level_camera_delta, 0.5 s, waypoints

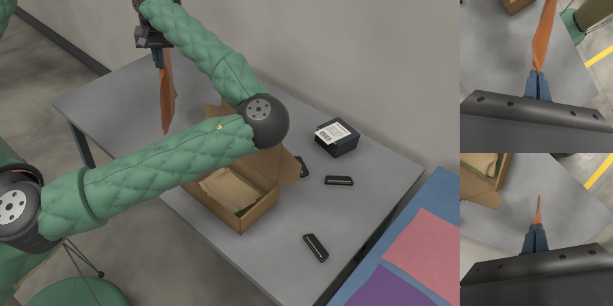R -216 674 1047, 0 100 9, -100 0 -3, 2. L -219 676 1260, 1 93 -38, -100 0 -2, 3. Base. Camera 1052, 0 72 70, 100 -1 0

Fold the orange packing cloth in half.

R498500501500500500498 L497500501500500500503 B500500500
